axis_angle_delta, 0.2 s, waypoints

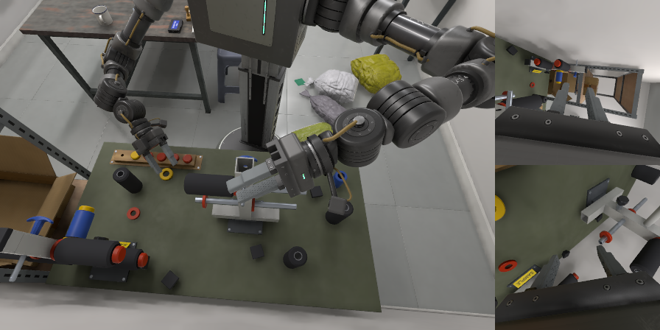R 547 -106 173, 44 71 -56, -42 71 57, 71. L 646 223 511, 63 -71 -30, 3 -36 93, 32. Base. Camera 771 290 884, -42 -17 -89, -38 92 0

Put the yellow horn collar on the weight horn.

right position: -0.8 -2.9 -4.3; rotation: -0.98 -0.14 0.14 15.9
left position: 0.0 0.0 0.0
base: 0.0 0.0 0.0
